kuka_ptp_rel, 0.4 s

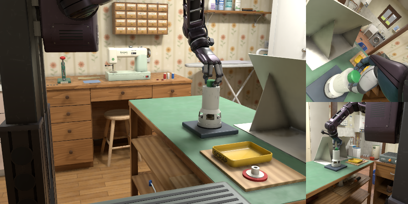R joints 113 1 -140 93 98 -76 154, 496 -68 174, 0 0 -100, 28 -96 0, 35, tips 13 16 104, 20 63 105, 5 64 105, -8 34 55, -18 33 50. Torso joints 769. Base. Camera 93 -977 334, 21 95 -23, 98 -21 0

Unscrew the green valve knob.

GRIP(21.0)
SET_thumb({thumb_x 0.1, thumb_y 6.1, thumb_z 0.1})
SET_index({index_x 0.1, index_y -4.5, index_z 0.2})
SET_middle({middle_x 0.0, middle_y -8.6, middle_z 0.0})
